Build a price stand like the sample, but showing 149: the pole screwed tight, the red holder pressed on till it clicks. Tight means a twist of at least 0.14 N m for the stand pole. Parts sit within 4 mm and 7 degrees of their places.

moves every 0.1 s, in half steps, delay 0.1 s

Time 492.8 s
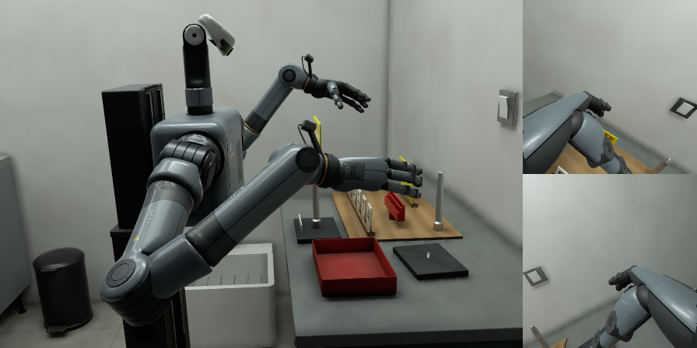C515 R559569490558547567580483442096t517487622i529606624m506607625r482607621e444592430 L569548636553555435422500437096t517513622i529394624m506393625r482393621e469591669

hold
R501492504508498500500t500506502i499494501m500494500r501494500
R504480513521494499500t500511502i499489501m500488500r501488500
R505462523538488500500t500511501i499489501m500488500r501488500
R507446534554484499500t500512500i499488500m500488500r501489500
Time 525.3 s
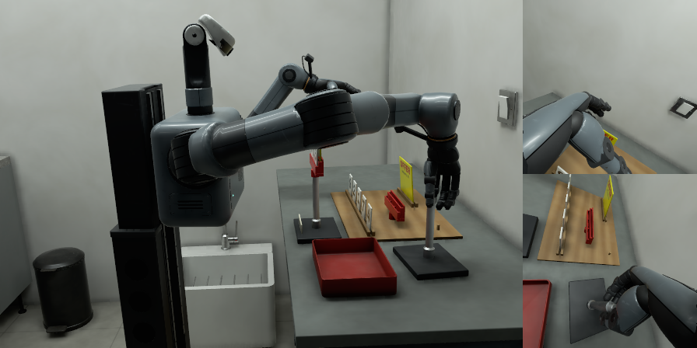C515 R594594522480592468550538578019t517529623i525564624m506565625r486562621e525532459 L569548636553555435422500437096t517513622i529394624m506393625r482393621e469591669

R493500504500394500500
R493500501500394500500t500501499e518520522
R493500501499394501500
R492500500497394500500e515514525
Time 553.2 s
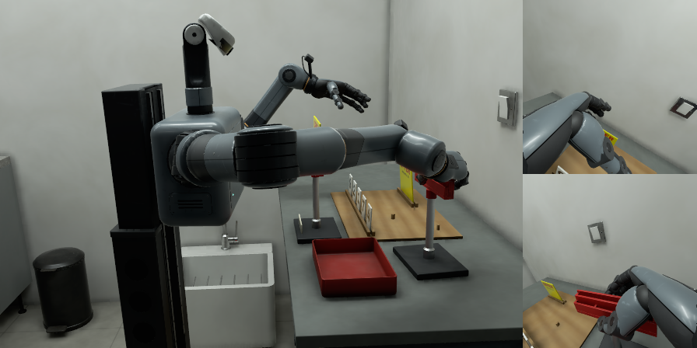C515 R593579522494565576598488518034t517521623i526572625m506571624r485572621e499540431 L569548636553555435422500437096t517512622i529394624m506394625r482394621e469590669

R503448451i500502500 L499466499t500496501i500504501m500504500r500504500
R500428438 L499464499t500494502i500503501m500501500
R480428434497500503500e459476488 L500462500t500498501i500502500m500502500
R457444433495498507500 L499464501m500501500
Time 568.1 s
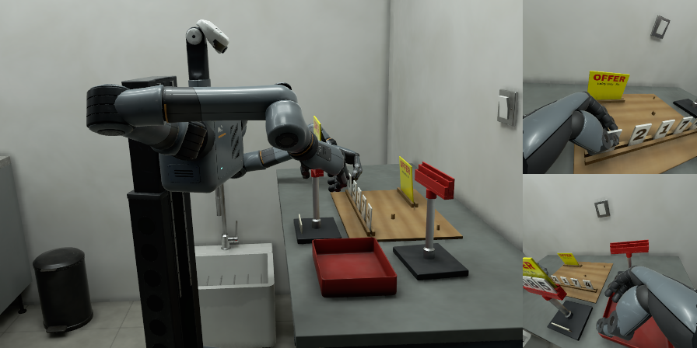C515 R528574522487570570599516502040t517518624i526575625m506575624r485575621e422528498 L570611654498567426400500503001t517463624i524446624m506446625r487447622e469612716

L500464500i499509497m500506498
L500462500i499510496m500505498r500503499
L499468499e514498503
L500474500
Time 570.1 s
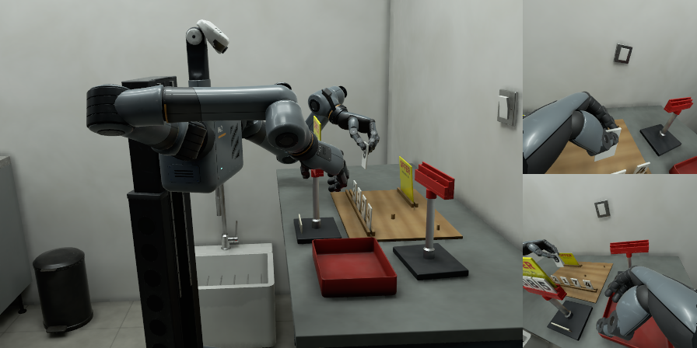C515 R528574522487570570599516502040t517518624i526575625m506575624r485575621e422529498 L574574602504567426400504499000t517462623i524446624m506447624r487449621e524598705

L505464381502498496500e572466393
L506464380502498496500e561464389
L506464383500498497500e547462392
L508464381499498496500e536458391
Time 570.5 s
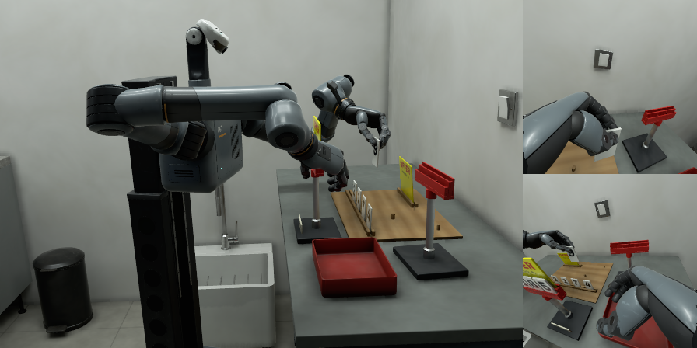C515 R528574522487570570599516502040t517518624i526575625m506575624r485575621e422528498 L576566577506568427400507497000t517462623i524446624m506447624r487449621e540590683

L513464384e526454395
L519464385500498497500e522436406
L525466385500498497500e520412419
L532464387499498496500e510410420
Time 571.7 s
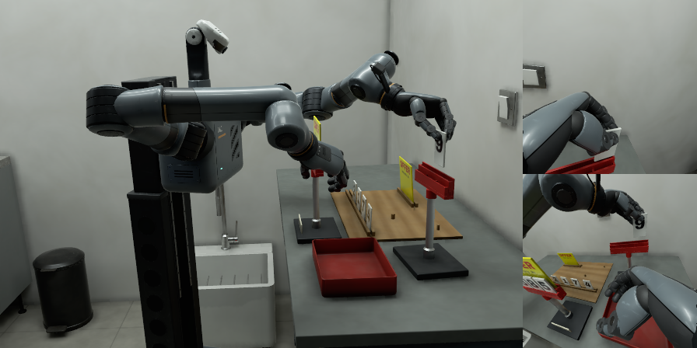C515 R528574521487570570599516502040t517518624i526575625m506575624r485575621e422529498 L593552510513567427401512494000t517462623i524446624m506447624r487449621e541546628

L501516501e501496504
Le501490501
hold
hold
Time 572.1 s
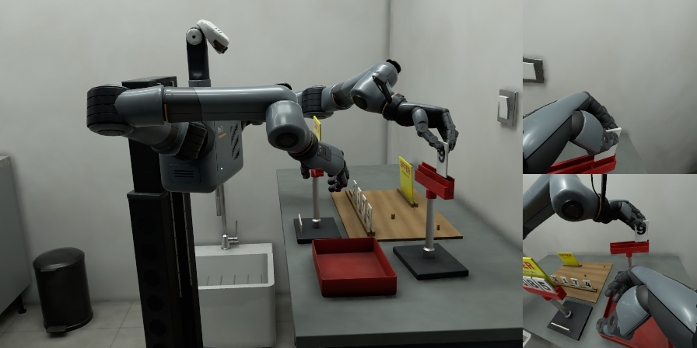C515 R528574522487570570599516502040t517518624i526575625m506575624r485575621e422528498 L594557510513567427401513494000t517462623i524446624m506447624r487449621e541545628

hold
hold
L500504500
L499508499500498500500
L497510500
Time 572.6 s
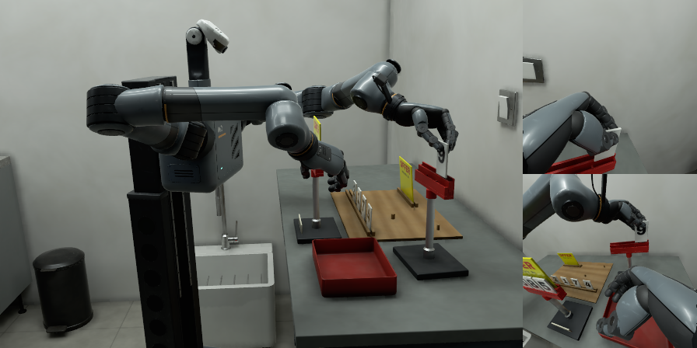C515 R528574522487570570599516502040t517518624i526575625m506575624r485575621e423528498 L594557509513567427401513494000t517462623i524446624m506447624r487449621e541545628

L496510498
L500510500501498501500
L503510500
L506508500
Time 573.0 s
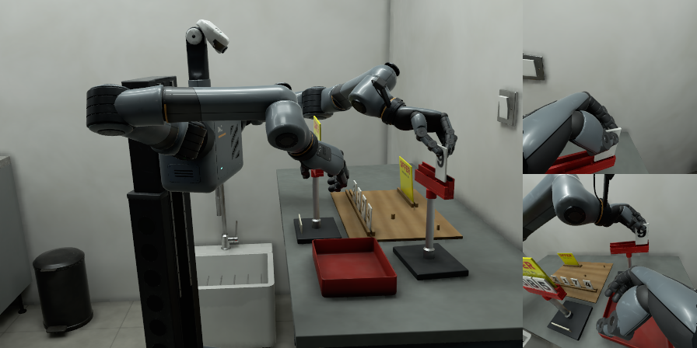C515 R528574522487570570599516502040t517518624i526575625m506575624r485575621e423528498 L594559509514567427401512492000t517462623i524446624m506447624r487449621e541546628

L506508500
L503508503e501494504
L501508501e500488503
L500506500e498490504
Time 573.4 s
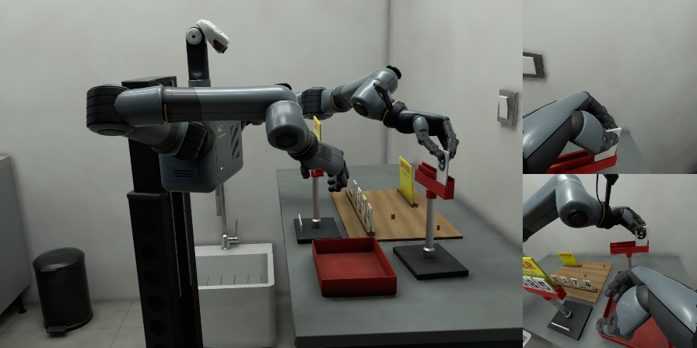C515 R528574522487570570599516502040t517518624i526575625m506575624r485575621e422528498 L594561509514567427401512492000t517462623i524446624m506447624r487449621e541546628

L499506501500502500500
L499508501
L499512501500502500500t501485494m500505497
L497510500500502500500
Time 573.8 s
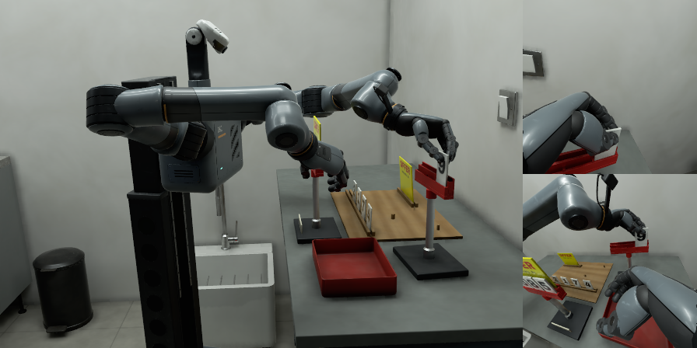C515 R528574522487570570599516502040t517518624i526575625m506575624r485575621e422528498 L594563509513567427401512493000t517462623i524446624m506447624r487449621e541545628

L500508500500502500500
L500508500
L499510501
L499510501
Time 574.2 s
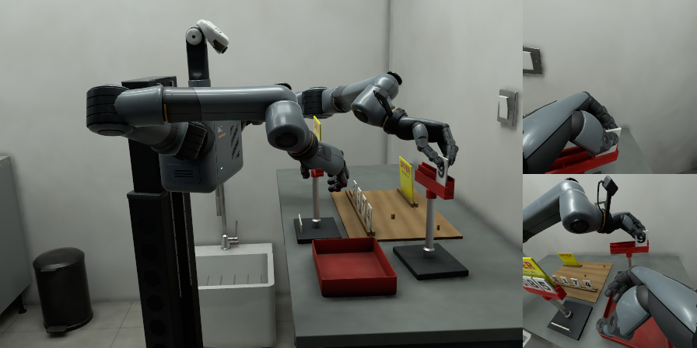C515 R528574522487570570599516502040t517518624i526575625m506575624r485575621e422528498 L594565509512567427401512494000t517462623i524446624m506447624r487449621e542546629

hold
hold
Lt500492498i500505498m500502499r500501500
Lt501500500i500500501m500501500r500501500
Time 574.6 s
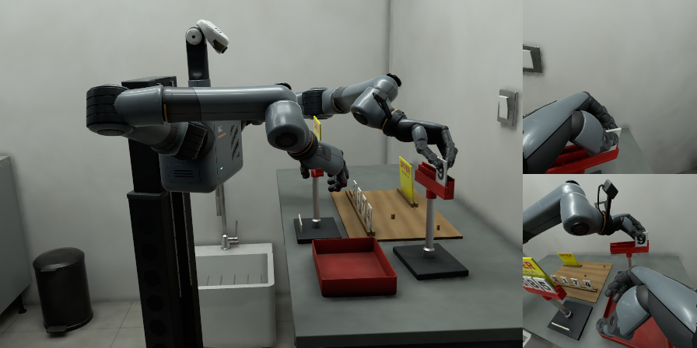C515 R528574522487570570599516502040t517518624i526575625m506575624r485575621e422528498 L594566509513567427401512494000t517462623i524446624m506447624r487449621e542547629

Lt500501500i500499500m500499500r500499500
Lt500501500i500498500m500498500r500498500
Lt500501499i500498499m500497499r500497500
Lt500502500i500497500m500497500r500496500
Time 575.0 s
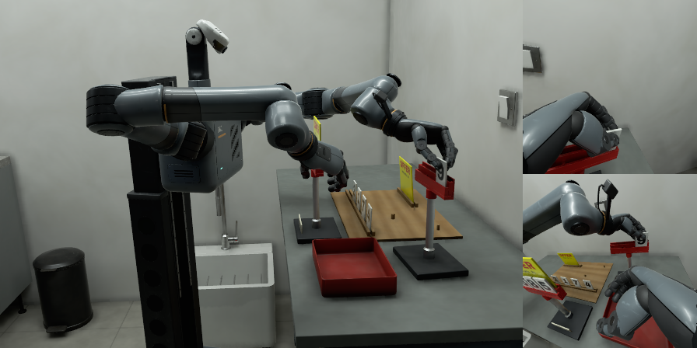C515 R528574522487570570599516502040t517518624i526575625m506575624r485575621e422528498 L594566509512567427401512494002t517464623i524445624m506446624r487448621e542547629

Lt500505500i501495500m500493500r499488501
Li500495501r499487500
Li500496500r499487500
Li500498500r499490500
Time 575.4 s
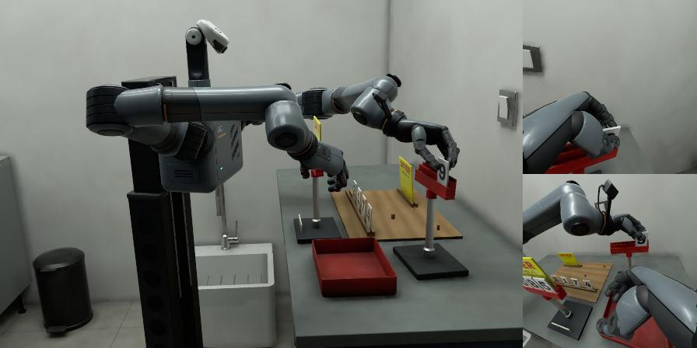C515 R528574522487570570599516502040t517518624i526575625m506575624r485575621e422528498 L594566509512567427401512494012t517468623i525439625m506440624r486442620e542547629

L503492506t500504501i501495500m500494501r499487501
L502474514t500505500i501494500m500494500r499487501
L494454532r500496501
L484438556i500498500r500503501
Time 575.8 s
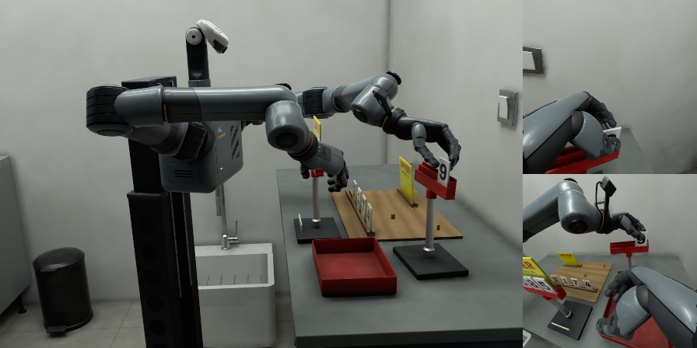C515 R528574522487570570599516502040t517518624i526575625m506575624r485575621e422528498 L594564511513567427401512494021t517472624i525434625m506434625r485428620e542546630

L478448583499502501500m500499500
L473478604497504506500t500501500r500504500
L471514611497504506500e531522616
L470538609497504506500
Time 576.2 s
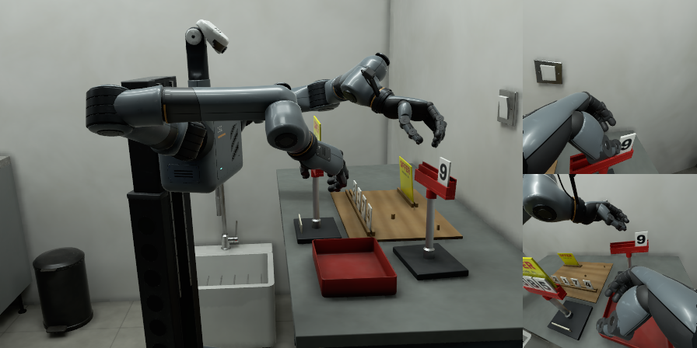C515 R528574522487570570599516502040t517518624i526575625m506575624r485575621e423528498 L589554528511566426401511495025t517474623i525432625m506432624r485431621e549543649

L467550606498504507500
L466552605498504507500
L466552608497506508500
L466552608495506507500
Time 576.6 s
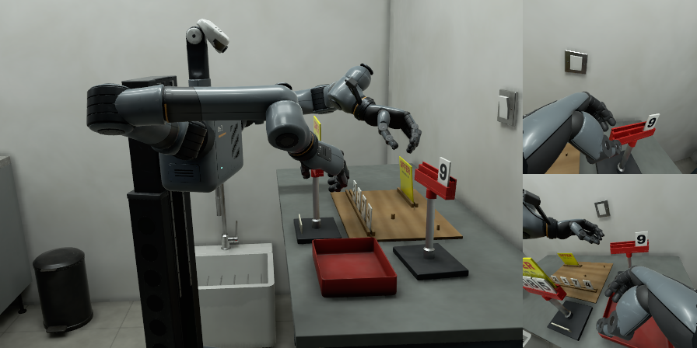C515 R528574522487570570599516502040t517518624i526575625m506575624r485575621e423528498 L582564551507565424400507497026t517474623i525432625m506432624r486432621e551549675

L467552609497504506500
L467552606498504507500
L468562598498504507500
L468576586497504506500
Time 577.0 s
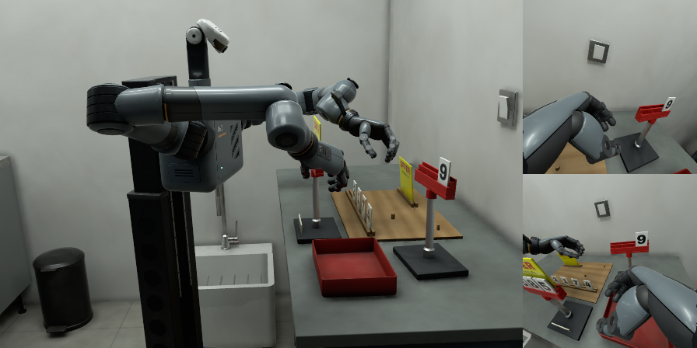C515 R528574522487570570599516502040t517518624i526575625m506575624r485575621e423528498 L575575575503563422400503499026t517474623i525432625m506432624r486432621e543553700

L476588563497504506500
L483592532
L490582507
L496564493
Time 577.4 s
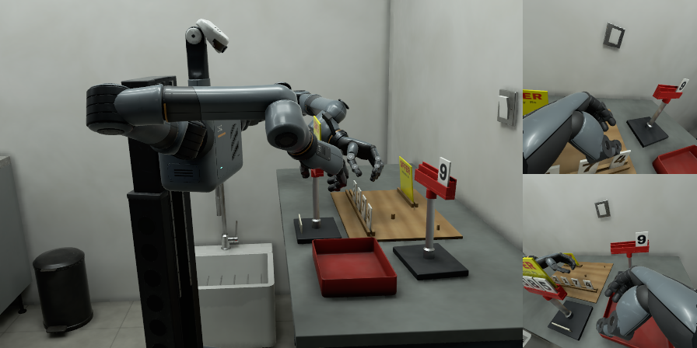C515 R528574522487570570599516502040t517518624i526575625m506575624r485575621e423528498 L569593589499561421400500502026t517474623i525432625m506432624r486432621e533557714

L499542493
L499518496500500500500
L500504500
L500502500
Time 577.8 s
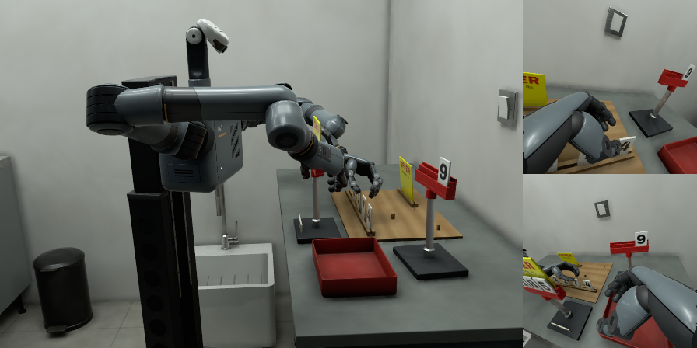C515 R528574522487570570599516502040t517518624i526575625m506575624r485575621e423528498 L569603587499561421400500502026t517474623i525432625m506432624r486432621e533563713

hold
hold
hold
L499510482
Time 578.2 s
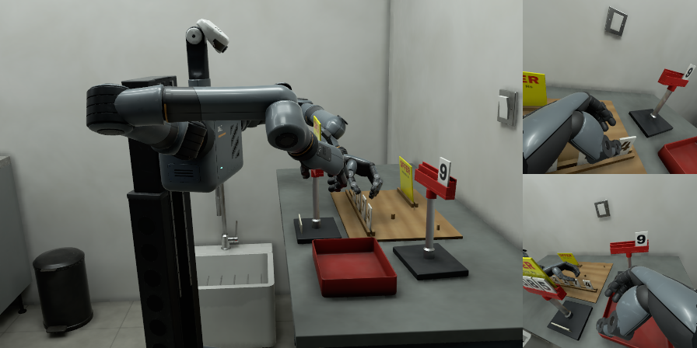C515 R528574522487570570599516502040t517518624i526575625m506575624r485575621e422528498 L569603587499561421400500502026t517474623i525432625m506432624r486432621e533563713

L500522465500502500500t500498500i500503500m500502500r500503500
L502532455t500496500i500504500m500504500r500504500
L502534452
L499530460t500497499i500502499m500501500r500502500
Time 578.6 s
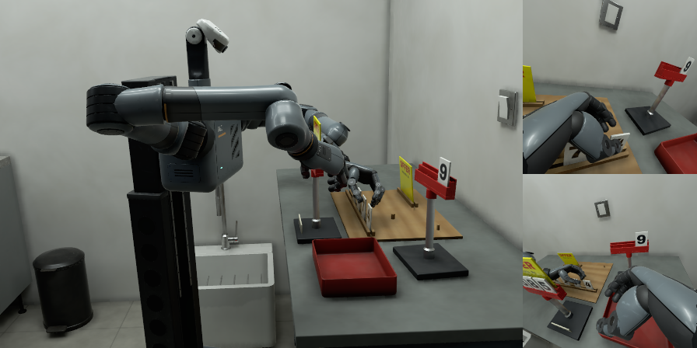C515 R528574522487570570599516502040t517518624i526575625m506575624r485575621e423528498 L569608579498561421400500503021t517472623i525435625m506435624r486435621e537568707

L498522472t499500500i500502500m500501500r500502500
L498514483499500499500t500497500i500505500m500504500r500505500
L500506492t500498501i500503501
L500502497t500497500i500505500m500504500r500505500
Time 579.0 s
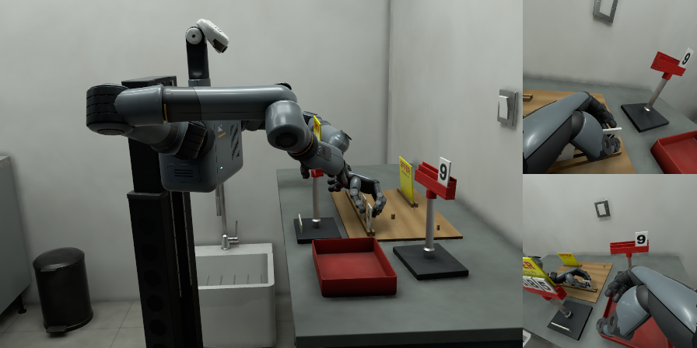C515 R528574522487570570599516502040t517518624i526575625m506575624r485575621e422528498 L569613574498561421400500503015t517470623i525439625m506438624r486438621e539575700

L499500499t500496500i499505500m500504500r500505500
L499500499t500496500i499506499m500504500r500505500
Lt500496500i499506500m500504500r500505500
L500498500t500496500i500505500m500504500r500505500
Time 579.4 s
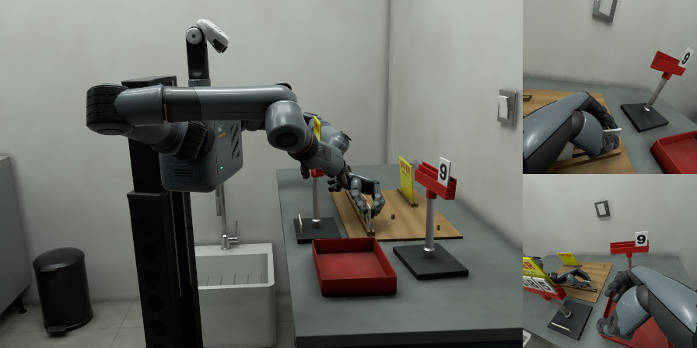C515 R528574522487570570599516502040t517518624i526575625m506575624r485575621e423528498 L569613573498561421400500503005t517466623i524445625m506442624r487444621e539575700

L500496500t500496500m500504500
L500490500t500501500i500501499m500504500
L500486500t500496499i500504499m500500499
L500478500t501488496i499507497m500501499r500503499
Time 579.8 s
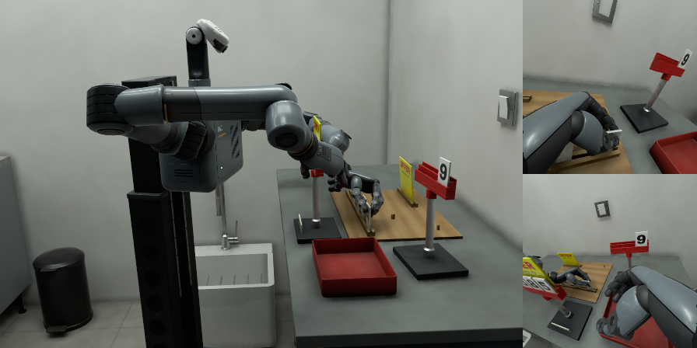C515 R528574522487570570599516502040t517518624i526575625m506575624r485575621e423528498 L569612573498561421400500503002t517465624i524447625m506447624r487447622e540575700

L499472501t502481493i499510496m500502498
L499466501t502481493i499511496r500503498
L500460500i499512495m500503498r500503499
L500466500m500503499
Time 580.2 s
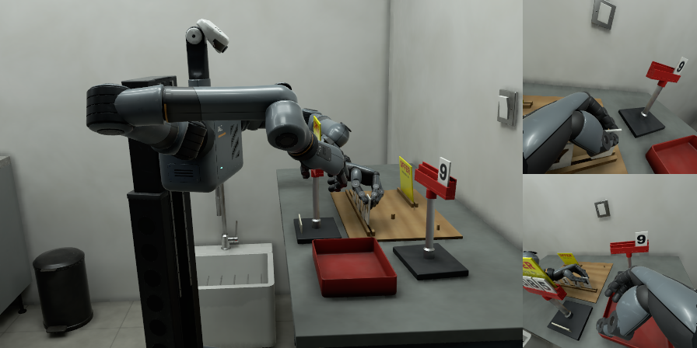C515 R528574522487570570599516502040t517518624i526575625m506575624r485575621e423528498 L569605573498561421400500503000t517463623i524447625m506447623r487448621e540572700

L500476500r500502499
L500486500r500503499
hold
hold
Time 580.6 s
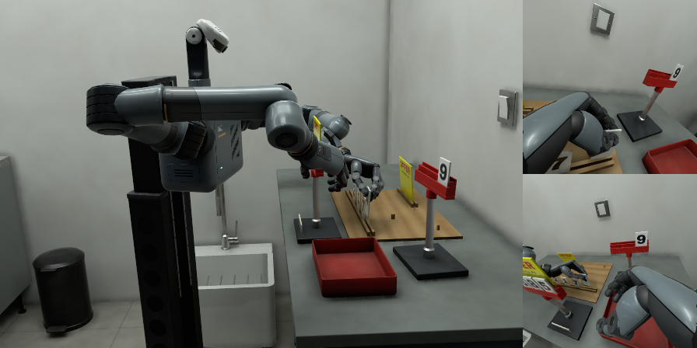C515 R528574522487570570599516502040t517518624i526575625m506575624r485575621e423528498 L569600573498561421400500503000t517463623i524448625m506447624r487448621e541569700

hold
L500480500
L500454500e506470500
L500424500e507454499
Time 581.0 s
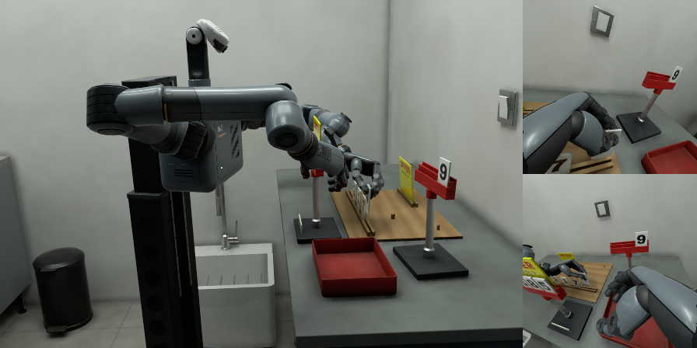C515 R528574522487570570599516502040t517518624i526575625m506575624r485575621e423528498 L569597573498561421400500503000t517463623i524448625m506447624r487448621e541568700

L500400500
L500384500
L500380494
L503390470500498500500
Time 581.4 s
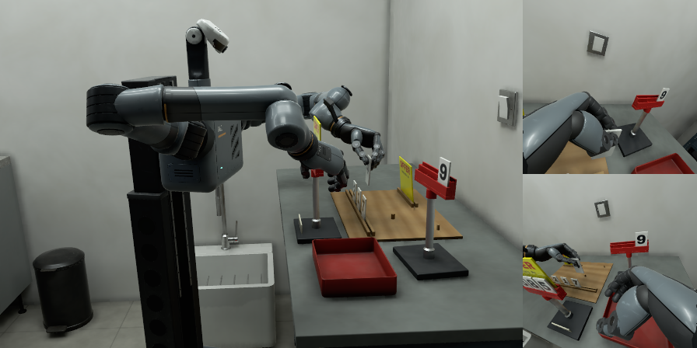C515 R528574522487570570599516502040t517518624i526575625m506575624r485575621e423528498 L569575573498561421400501503000t517463623i524448625m506447624r487448621e542557700

L507400442500496497500
L508432411500494497500
L512460391500492497500
L523476383500492494500
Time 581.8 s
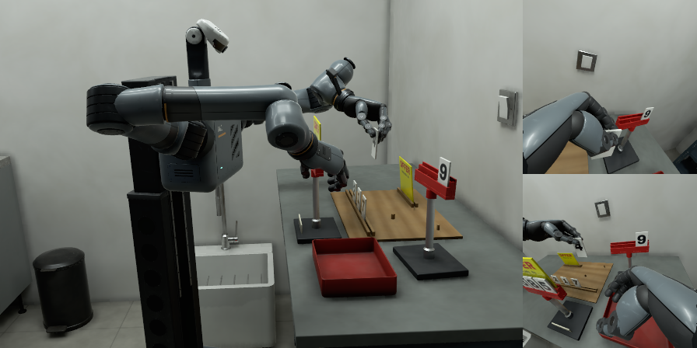C515 R528574522487570570599516502040t517518624i526575625m506575624r485575621e423528498 L571556558501561421400501499000t517463623i524448625m506447624r487448621e548549686

L537482387499490493500
L552484395499490493500
L566486404497490494500
L570492417499492496500
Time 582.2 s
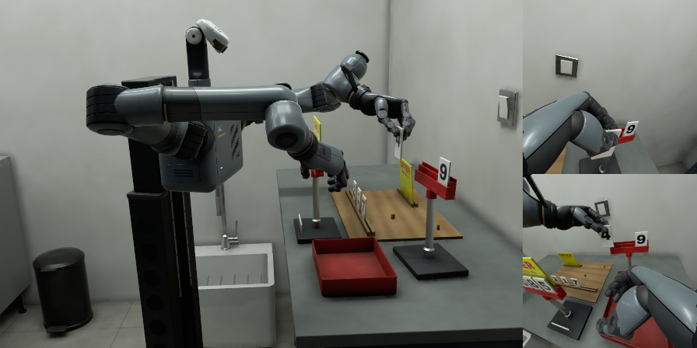C515 R528574522487570570599516502040t517518624i526575625m506575624r485575621e422528498 L580552534509562422400505493000t517463623i524448625m506447624r487448621e551545660

L564500433499492496500
L543518458499494496500
L523534481
L512528495
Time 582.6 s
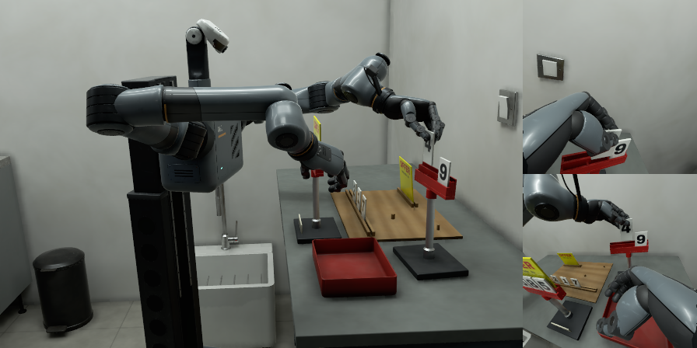C515 R528574521487570570599516502040t517518624i526575625m506575624r485575621e422528498 L592554521513561422401507489000t517463623i524448625m506447624r487448621e547543643

L504514502
L501504501
hold
L500500500
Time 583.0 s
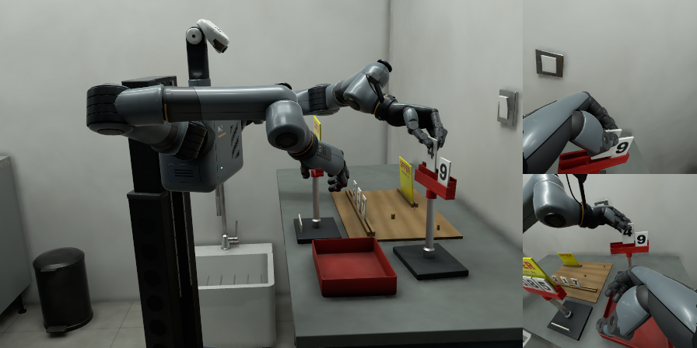C515 R528574522487570570599516502040t517518624i526575625m506575624r485575621e423528498 L593557521514561422401508488000t517463623i524448625m506447624r487448621e547545642

hold
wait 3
L503504500500498503500t503483494r500504498
L504508502501494504500
L504510502501494504500
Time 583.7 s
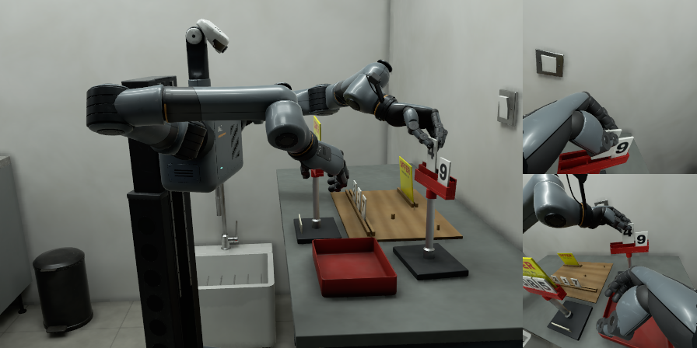C515 R528574522487570570599516502040t517518624i526575625m506575624r485575621e423528498 L593557521514561422401507488000t517463623i524448625m506447624r487448621e547545642

L506508500501496504500
L506508500501496504500
L504508502
L506508503
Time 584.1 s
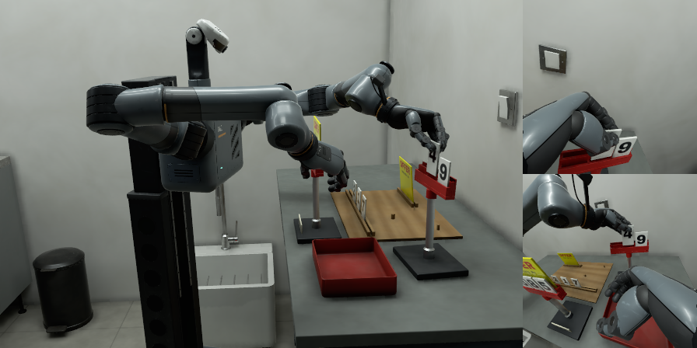C515 R528574522487570570599516502040t517518624i526575625m506575624r485575621e423528498 L594559521515562423401504484000t517463623i524448625m506447623r487449621e547546641

L504508502
L501508501499500501500
L499508501
L500508503
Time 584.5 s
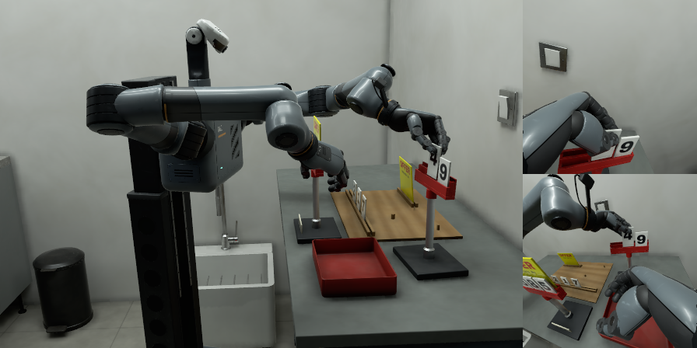C515 R528574522487570570599516502040t517518624i526575625m506575624r485575621e423528498 L595561521515562423401503484000t517463623i524447625m506447623r487449621e547547641

L499510501
L499510501499502499500
L497510500
L499510501499502501500
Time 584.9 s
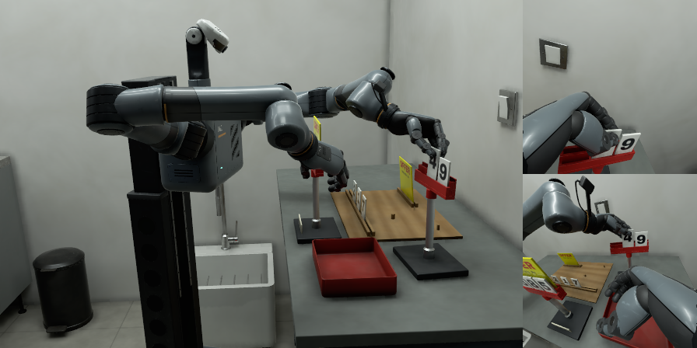C515 R528574522487570570599516502040t517518624i526575625m506575624r485575621e423528498 L595563522514562422401503484000t517463623i524448625m506447623r487449621e548548642

L499510501
L499508501
L499510501499500499500r500502499
L499510501
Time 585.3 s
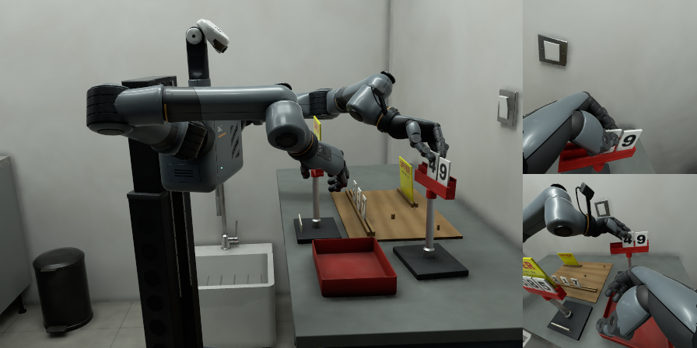C515 R528574522487570570599516502040t517518624i526575625m506575624r485575621e423528498 L594565522513561422401503485000t517463623i524448625m506447623r487449621e548549643

L500500500
L501498499501500501500
hold
hold
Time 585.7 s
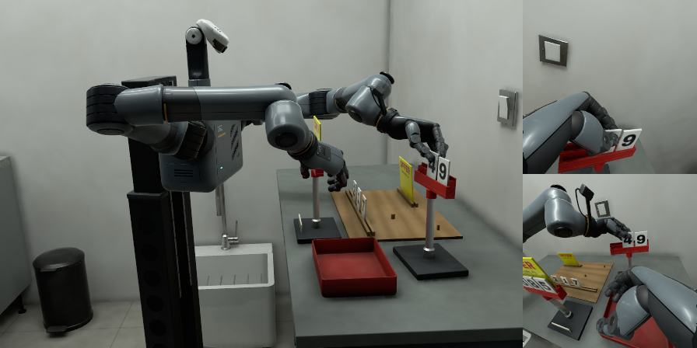C515 R528574522487570570599516502040t517518624i526575625m506575624r485575621e423528498 L594565522514561422401503485000t517463623i524448625m506447623r487449621e548549643

hold
hold
hold
L500504500
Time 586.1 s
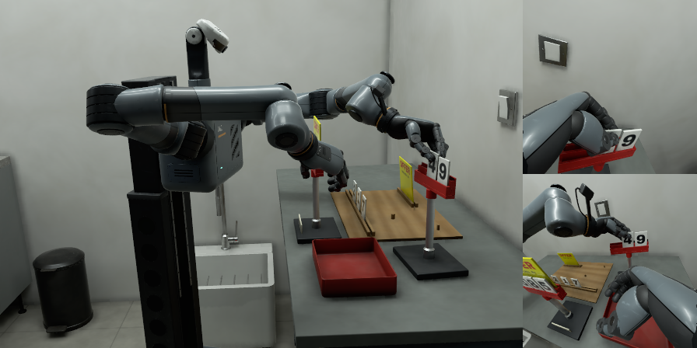C515 R528574522487570570599516502040t517518624i526575625m506575624r485575621e423528498 L594565522514561422401503485000t517463623i524448625m506447623r487449621e548549643

L500508500
L500510500
hold
hold
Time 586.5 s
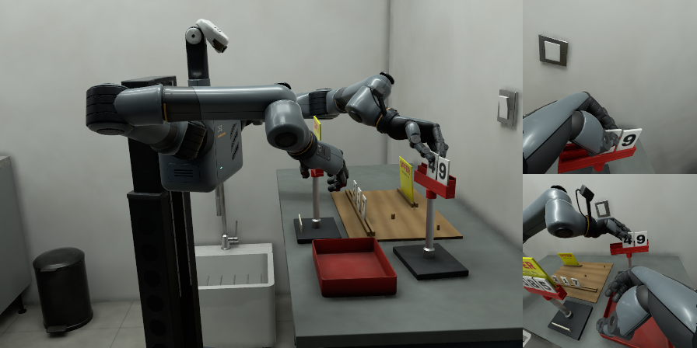C515 R528574522487570570599516502040t517518624i526575625m506575624r485575621e423528498 L594565522514560422401504485000t517463623i524448625m506447623r487449621e548549643

L501502499
hold
hold
hold
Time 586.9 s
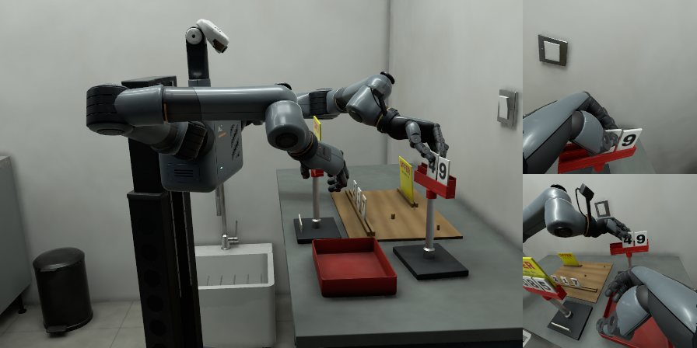C515 R528574522487570570599516502040t517518624i526575625m506575624r485575621e423528498 L594565522514561422401503485000t517463623i524448625m506447623r487449621e548549643

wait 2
L500504500
L500508500
L500510500
hold
L501510499m500503498r500501500
hold
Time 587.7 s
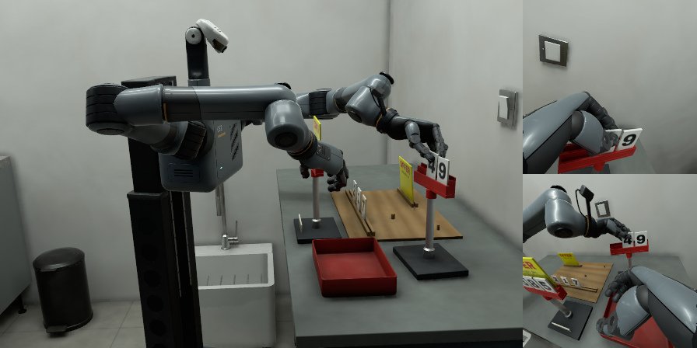C515 R528574522487570570599516502040t517518624i526575625m506575624r485575621e423528498 L594565522514561422401504485000t517463623i524448625m506447623r487449621e548549643

hold
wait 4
L501502499500500500500
hold
hold
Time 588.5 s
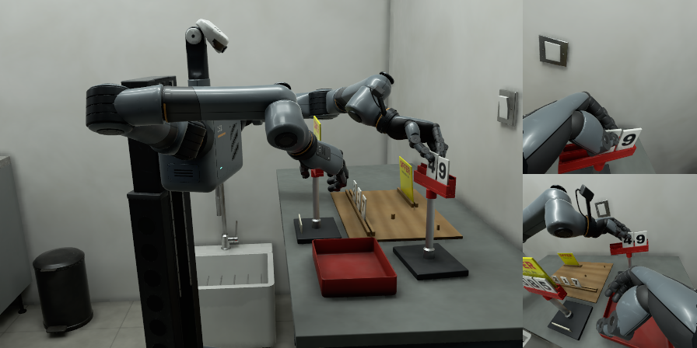C515 R528574522487570570599516502040t517518624i526575625m506575624r485575621e423528498 L594565522514561422401504485000t517463623i524448625m506447623r487449621e548549643

hold
hold
L500500500
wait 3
Lt501487496i499509497m500502499
Lt500496499i500503499m500501500
